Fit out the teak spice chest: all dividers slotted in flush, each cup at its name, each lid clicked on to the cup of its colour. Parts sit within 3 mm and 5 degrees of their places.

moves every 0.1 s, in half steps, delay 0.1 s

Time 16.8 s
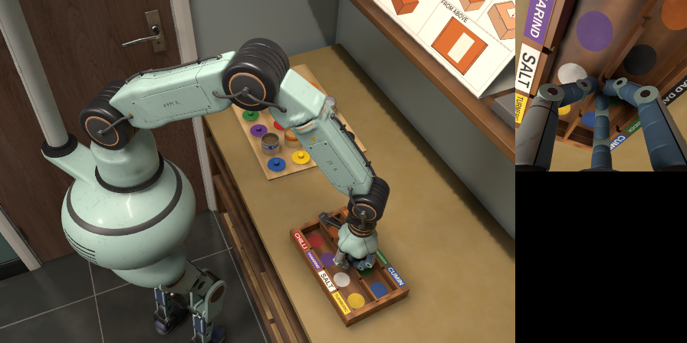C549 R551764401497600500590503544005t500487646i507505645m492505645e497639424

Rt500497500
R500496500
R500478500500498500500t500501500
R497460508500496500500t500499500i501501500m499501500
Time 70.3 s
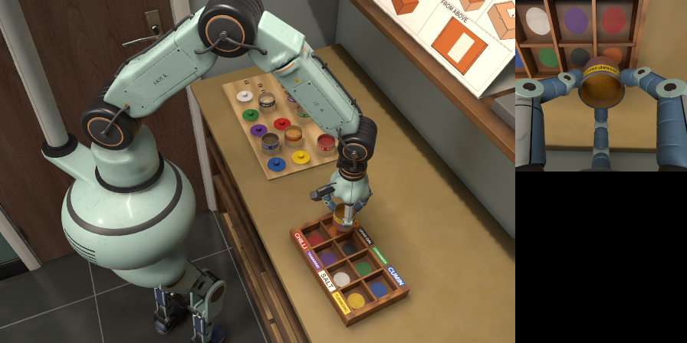C549 R547743421500600501508499600048t500469646i528516646m472516646e487620438

R510502398
R509502396
R512502397
R511508399
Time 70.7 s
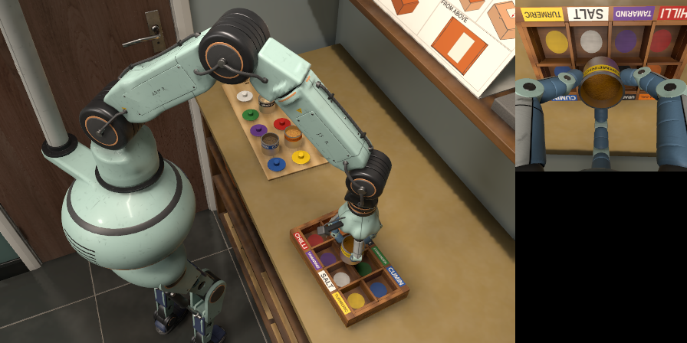C549 R550743397500600501508499600048t500469646i528516646m472516646e489625426

R509516406
R505524432
R504530463
R503520486
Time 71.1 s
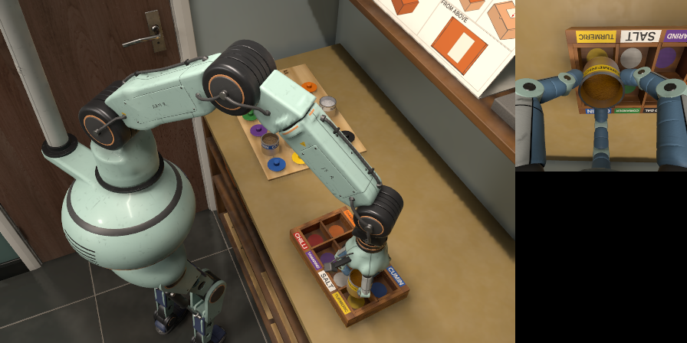C549 R552748380500600501508499600048t500469646i528516646m472516646e491633415

hold
hold
Ri481487492m521490492
R500500500
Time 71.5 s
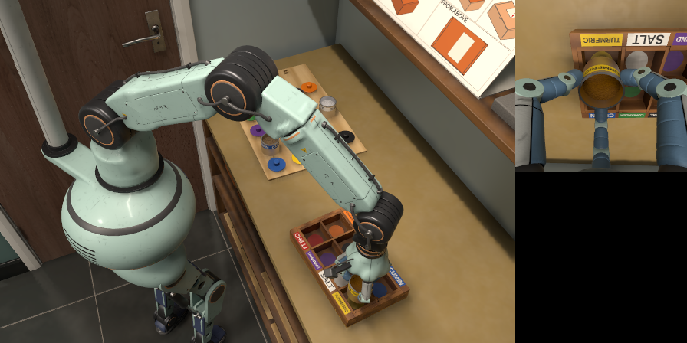C549 R552749379500600500508500600048t500469646i528516646m472516646e491636414

R498506501500502500500
R496512502501502502500
R496522502501502502500i479489491m519488492
R500530500
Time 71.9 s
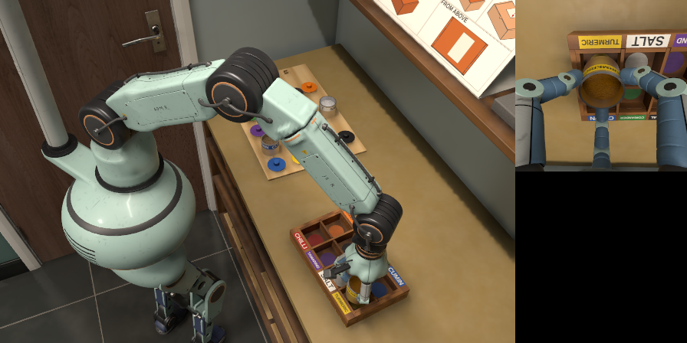C549 R551751379499600500509500600048t500469646i529515646m473517646e492636413

R500532500
R500528500
R500518500
R500512500
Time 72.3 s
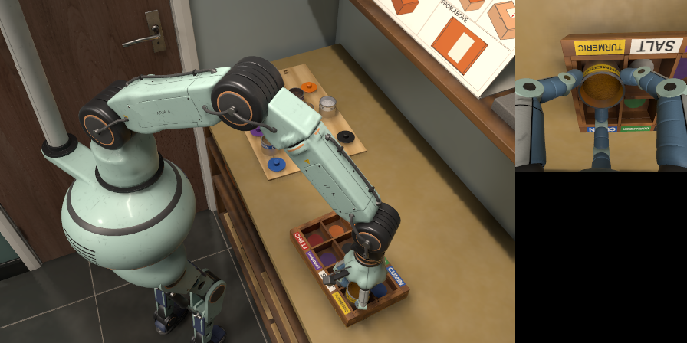C549 R551758379499600501509500600048t500469646i528516646m473516646e494640412

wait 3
Rt500512496i484491494m515491494
R500498500t500504499i494497499m505497499
Rt500499500i501500500m499500500
Rt500497500i503501500m498502500
Rt500495500i504502500m496502500
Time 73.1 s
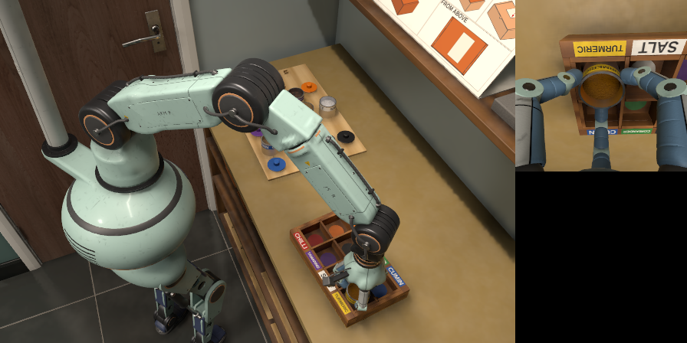C549 R551759379499600500509500600050t500468646i529516647m471517646e494641412

Rt500494500i504503500m495503500
Rt500496500m497502500
R498496501m498501500
R499480503
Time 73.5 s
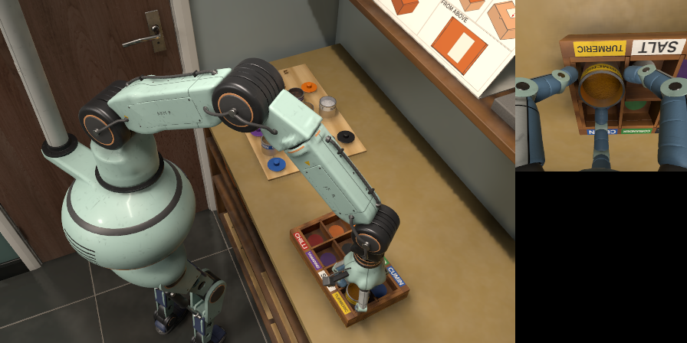C549 R551759379499600500509500600061t500461646i533519647m467520646e494641412

R501464513
R501464541500498500500
R499472572500496500500
R500484596500496500500
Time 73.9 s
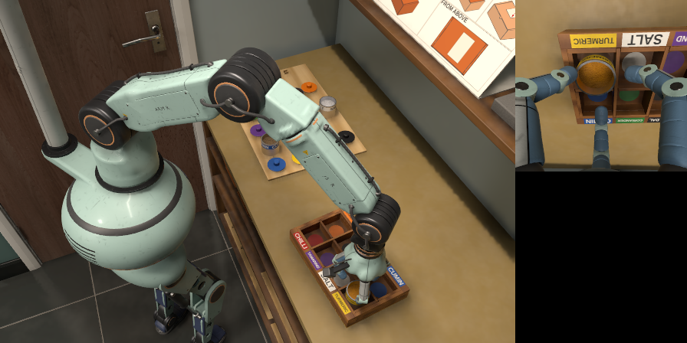C549 R551753383499600500509500600062t500461646i534519647m466520646e492636415

R500496605500496500500
R498500606500496500500
R498500606500496500500
R499500607501496502500
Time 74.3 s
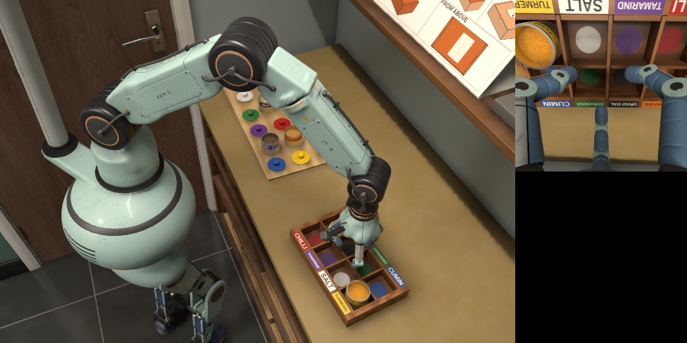C549 R551751405500600500505500600062t500461646i534519647m466520646e492629428

R499500607501496502500
R500500605502496499500
R499500603502496499500
R498500606502496499500
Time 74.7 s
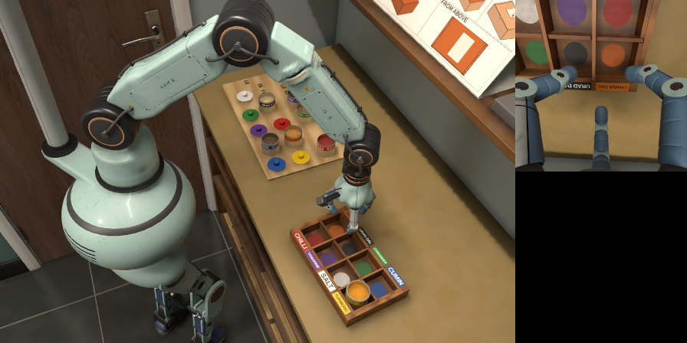C549 R551751429499600500502500600062t500461646i534519647m466520646e492626441

R500500605500496500500
R500500605500496500500
R499500607502496499500
R498500606503496501500
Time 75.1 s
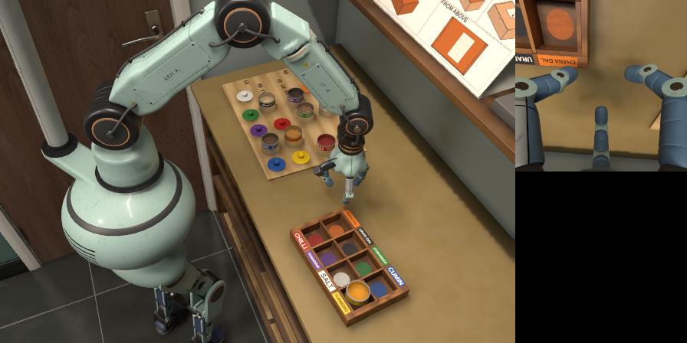C549 R550751452500600499499501600062t500461646i534519647m466520646e492625454

R500500605501496502500
R499502603500496500500
R498502606502496499500
R500500605502496499500
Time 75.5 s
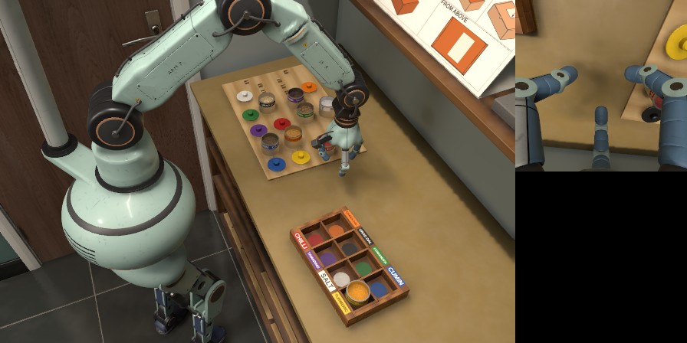C549 R550751475499600499496501600062t500461646i534519647m466520646e491626466

R501500607502496499500
R500500605502496499500
R499500603500496500500
R499500607500496500500
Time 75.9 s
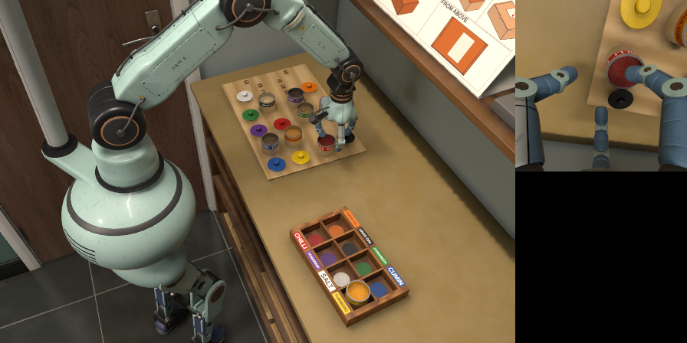C549 R550751499500600500493500600062t500461646i534519647m466520646e490630478

R498502606502496499500
R498502606502496499500
R500500605502496499500
R499500603502496499500
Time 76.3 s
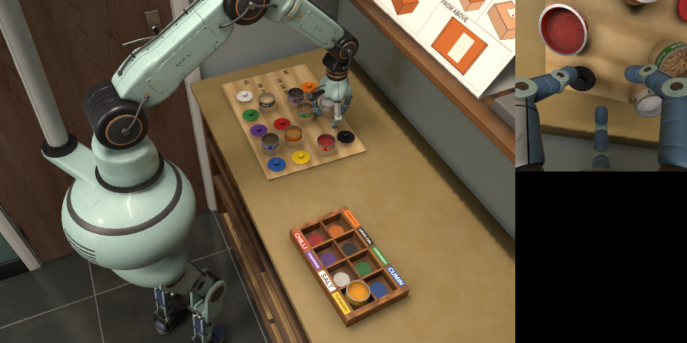C549 R549751522500600499490501600062t500461646i534519647m466520646e489636489

R500504594500496500500
R499514572500496500500
R500520546
R501514522
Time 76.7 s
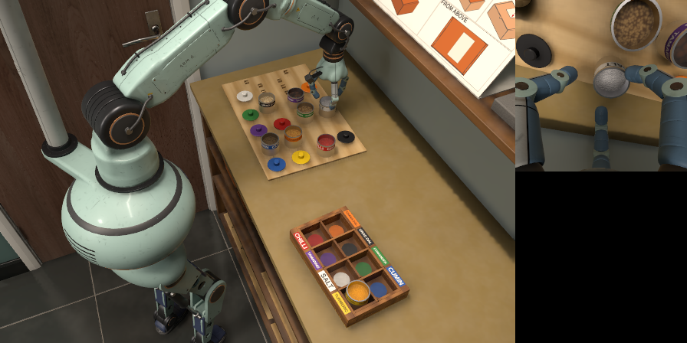C549 R549752542500600499487501599062t500461646i534519647m466520646e488646499

hold
hold
hold
R500514500502500499500
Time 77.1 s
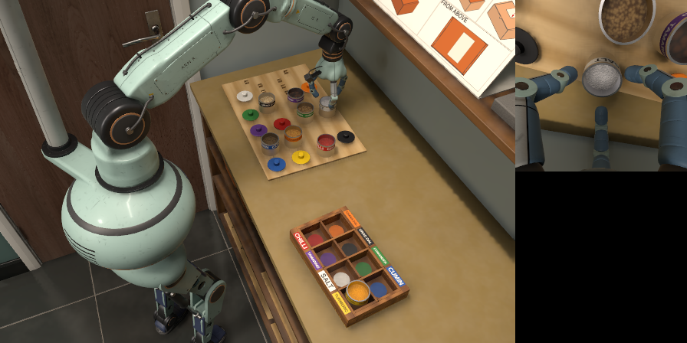C549 R549754545500600499487501599062t500461646i534519647m466520646e488649501

R500526500t500505500i495498500m504497500
R500528500
R500522500t500505500i496498500
R500514500t500505500i496497500m504498500
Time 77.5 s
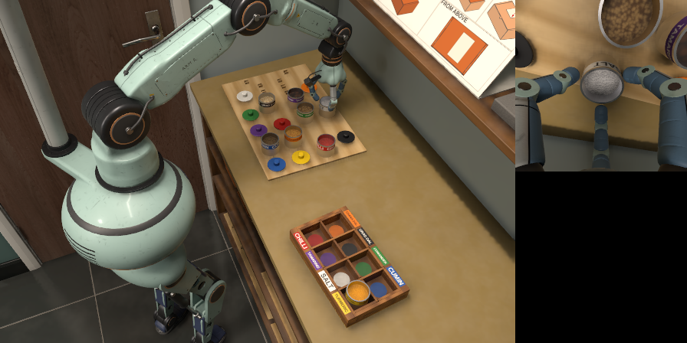C549 R549758545500600500487500599055t500465646i531518647m469518646e489651501

Rt500505500i496497500m504498500
Rt500501500i499499500m501500500
Rt500506498i491495497m508495497
Rt500512495i483490493m516490493
Rt500516494i478488490m521488491
R500496500i479488491
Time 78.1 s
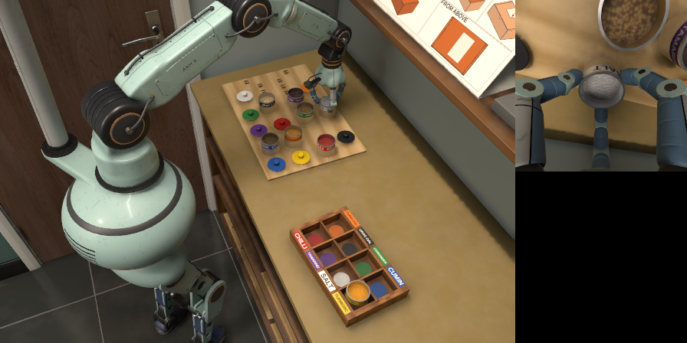C549 R549760545500600500487500599049t500468646i528517646m471516646e489652501

R500474500i480488492m520489492
R499452498
R499438478501504502500
R499438452501506502500
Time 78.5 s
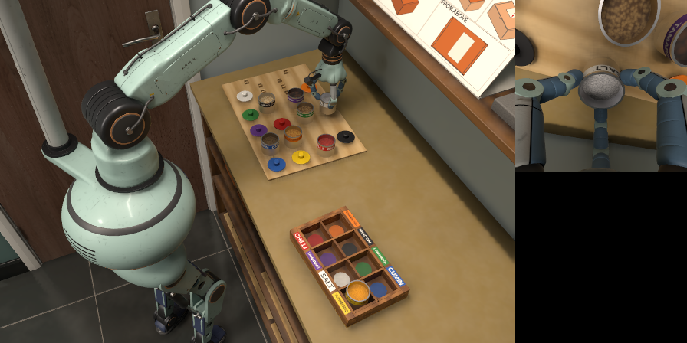C549 R549755545500600500487500599048t500469646i528516646m472516646e488649501

R498454425500508500500
R497474403500510500500
R497490394500512500500
R497496392498512501500
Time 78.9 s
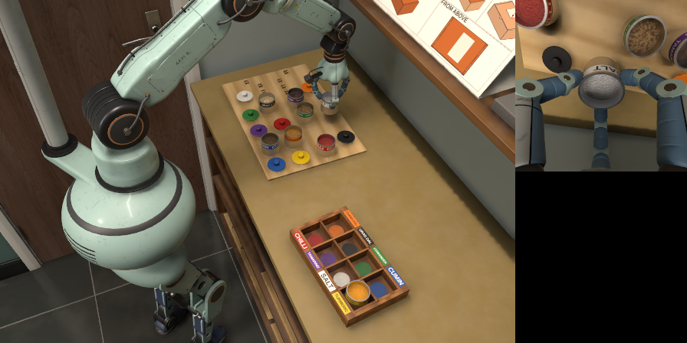C549 R549745530500600501493499600048t500469646i528516646m472516646e486635492

R497498392498510501500
R497498392498510501500
R496498391498510501500
R497498392500510500500
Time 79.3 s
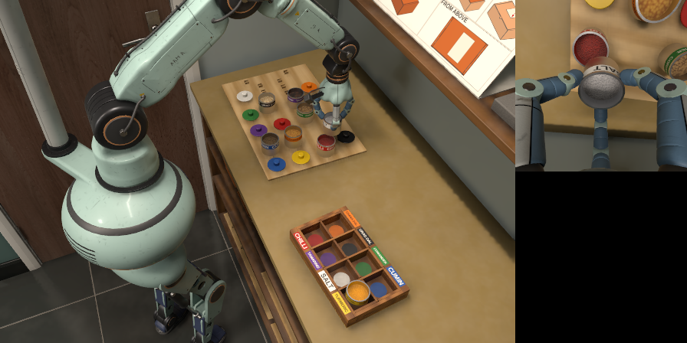C549 R548745506500600501502499600048t500469646i528516646m472516646e486627480

R497498392500512500500
R496498391498512501500
R497498392498510501500
R497500392498510501500
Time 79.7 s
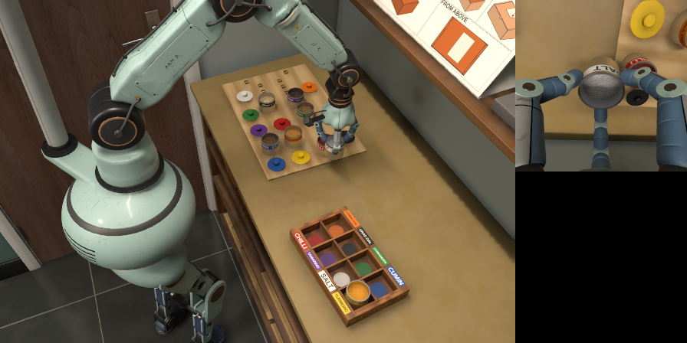C549 R547744482500600501510499599048t500469646i528516646m472516646e486621468

R497500392498510501500
R497498394498510501500
R497498392498512501500
R495500393500512500500
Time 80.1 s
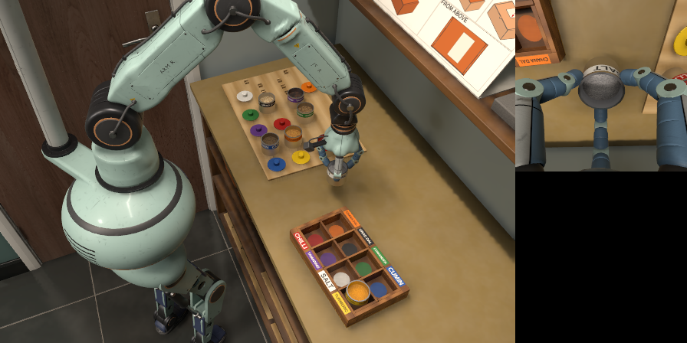C549 R547744458500600501518499598048t500469646i528516646m472516646e487619456

R497500392500510500500
R497498392498510501500
R496498391497512499500
R497498392497510499500
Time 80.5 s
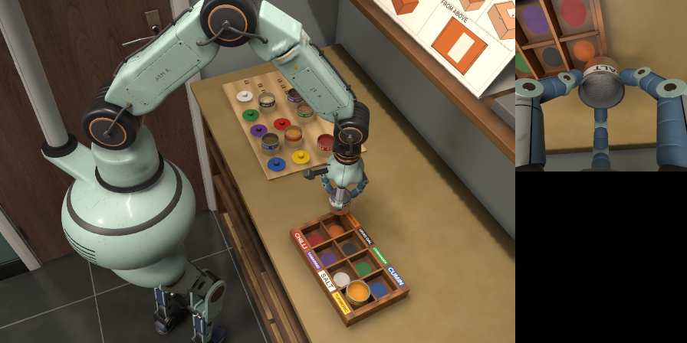C549 R546744434500600501526499596048t500469646i528516646m472516646e487619443

R497498392498510501500
R497500392498510501500
R497506392498512501500
R496510401500510500500
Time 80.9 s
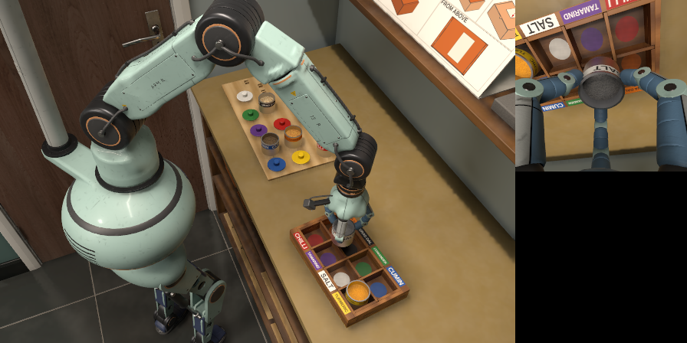C549 R545744410500600501534500594048t500469646i528516646m472516646e487621431

R497522429500508500500
R498530460497506499500
R500520485
R500506496
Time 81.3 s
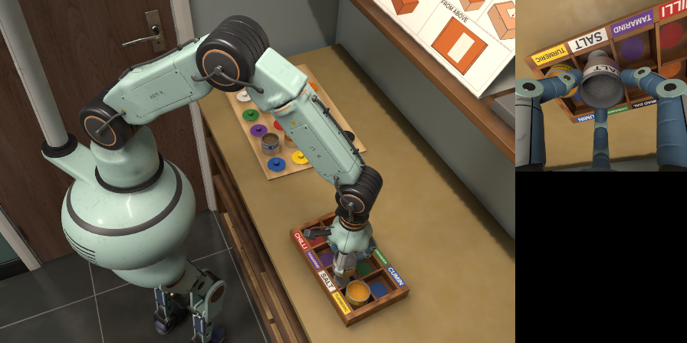C549 R545748394500600501540500592048t500469646i528516646m472516646e488627422

R500500500
hold
hold
R500506500
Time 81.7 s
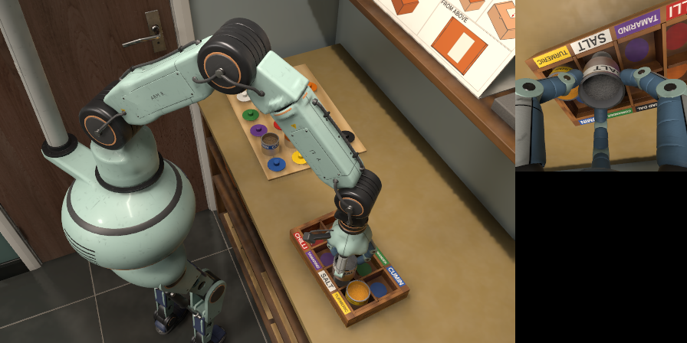C549 R545749393500600500540500592048t500469646i528516646m472516646e489627421

R498514501
R498524501
R500530500
R500532500
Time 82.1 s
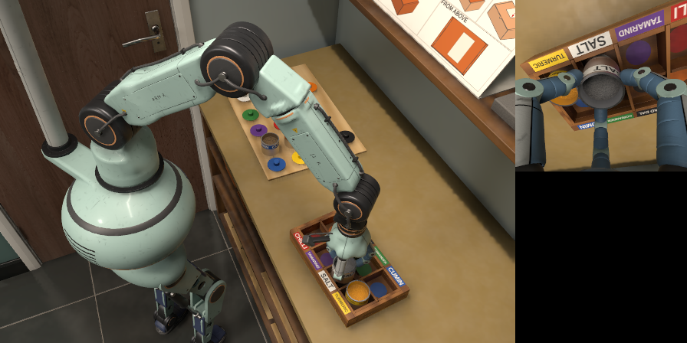C549 R544753393500600500540500592048t500469646i528516646m472516646e490629421

R500528500
R498520501
R500510500
R500504500
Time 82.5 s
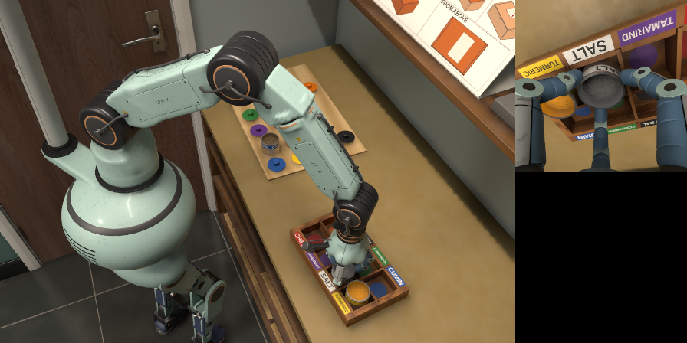C549 R544759393500600500540500592048t500469646i528516646m472516646e492632420

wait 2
Rt500508498i490494497m510495497
R500498500t500499500i499500500m501500500
Rt500498500i502501500m498501500
Rt500496500i503502500m497502500
Rt500496500i503502500m497502500
hold
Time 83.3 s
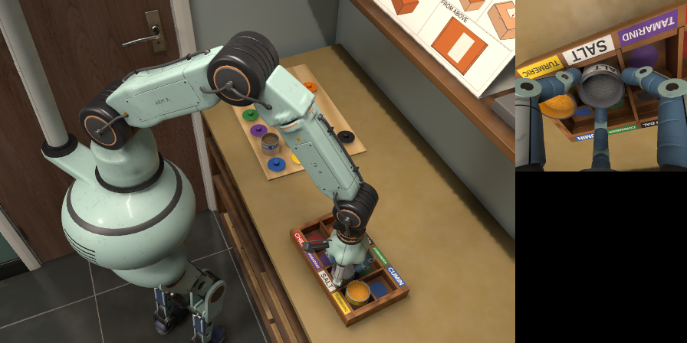C549 R544759393500600500540500592053t500466646i530518647m469517646e492633420

R498496501t500498500i502501500
R500480504t500498500i502501500m499501500
R499464513500498500500
R497462543500494500500
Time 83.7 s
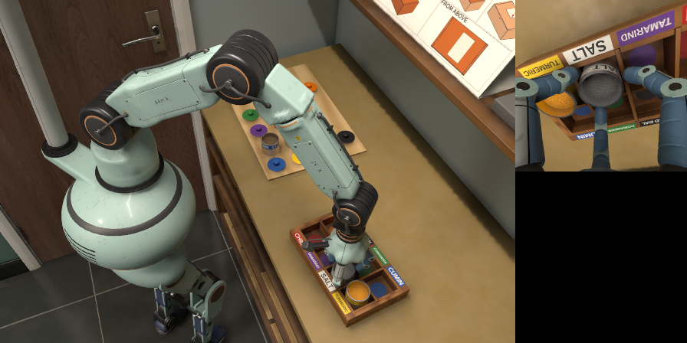C549 R544757393500600500540500592059t500462646i533519647m467519646e491631420

R494472577501490502500
R490484598501488502500
R492494606500488500500
R491500609502488499500
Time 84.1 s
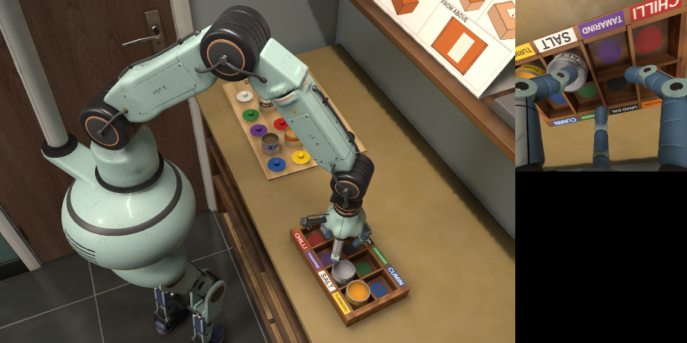C549 R543751408500600500534500594061t500461646i533520647m467519646e489624429

R490500607502488499500
R490500607501488502500
R492500606501488502500
R491500609502488499500
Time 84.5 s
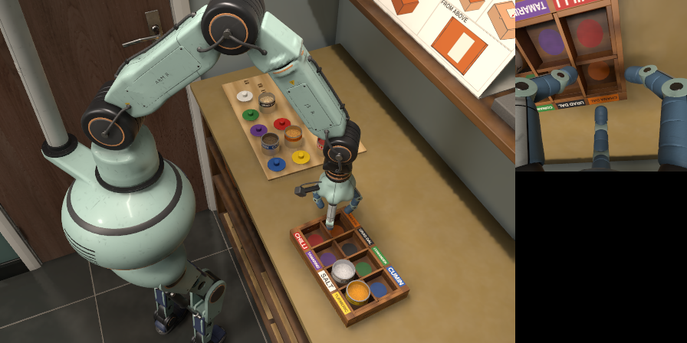C549 R541751432500600500525500597061t500461646i533520647m467519646e488620443

R490500607502488499500
R490500607500488500500
R490500607501488502500
R491500609503488501500
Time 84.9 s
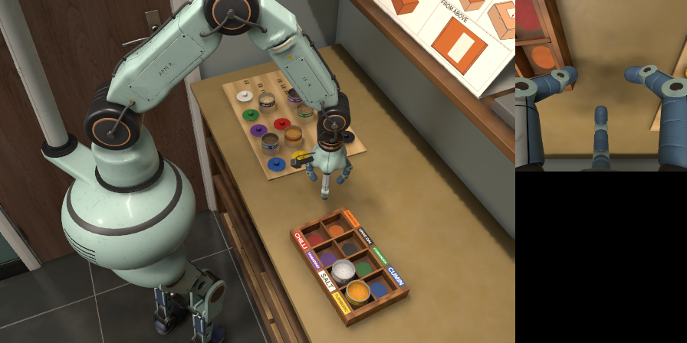C549 R539751455500600499516501599061t500461646i533520647m467519646e487619456

R492500606502488499500
R490500607502488499500
R491500609500486500500
R492500606500488500500
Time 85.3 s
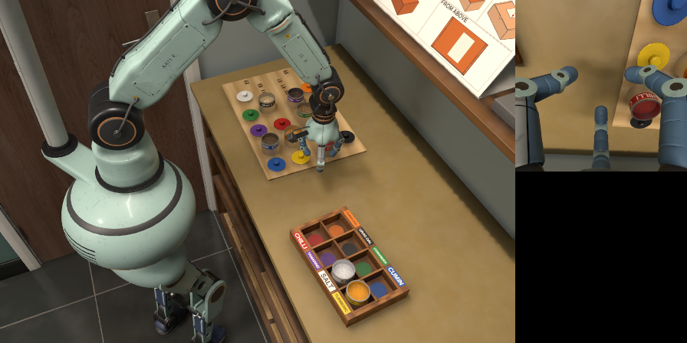C549 R536751479500600500507500600061t500461646i533520647m467519646e485620469

R491500609503488501500
R490500607503488501500
R491502609502488499500
R490500607502488499500
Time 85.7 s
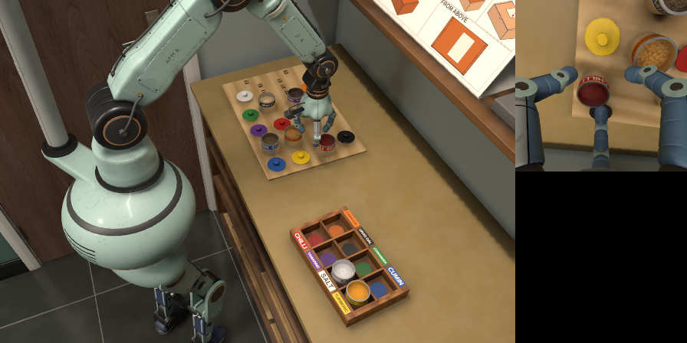C549 R534751503500600500498500600061t500461646i533520647m467519646e483623481

R489500605500488500500
R491502604500488500500
R491504600503488501500
R494512577503490501500
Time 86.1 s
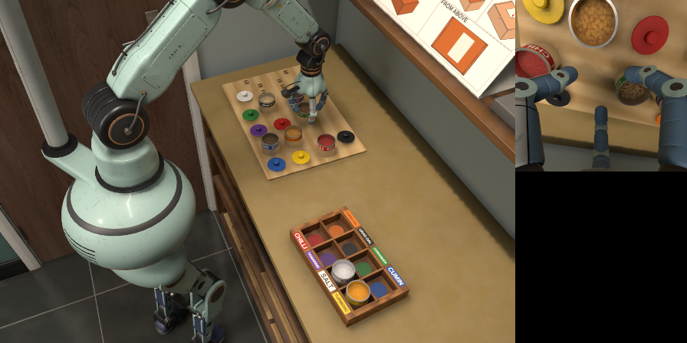C549 R532751527500600499488501599061t500461646i533520647m467519646e480628493

R497520547502494499500
R499514522
hold
hold
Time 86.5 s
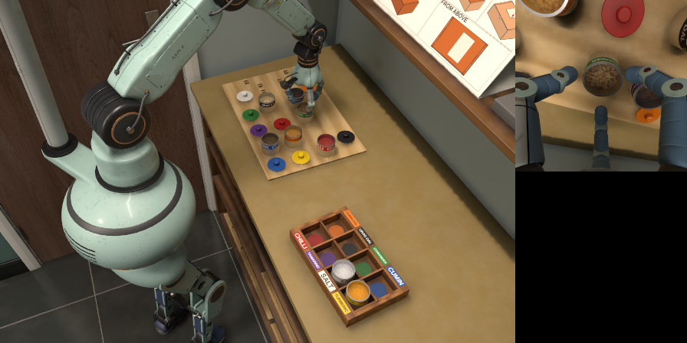C549 R531754538500600500483500599061t500461646i533520647m467519646e480633499

hold
R500514500
R498528501t500504500i496497500m504498500
R498532501
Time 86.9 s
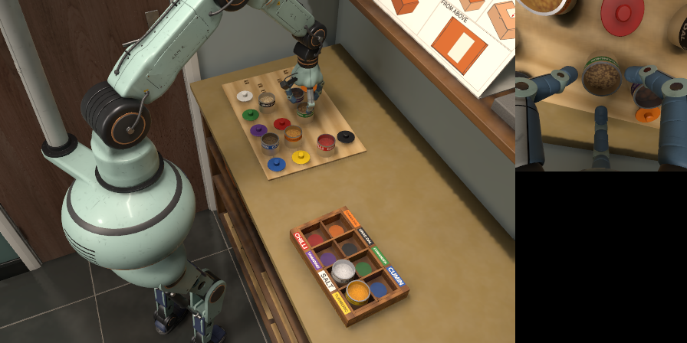C549 R531755538500600500484500599061t500461646i533520647m467519646e480634499

R500524500t500504500i496497500
R499512498t500504500i496498500m503498500
Rt500504500i496498500m503498500
Rt500500501i499500500m500499500
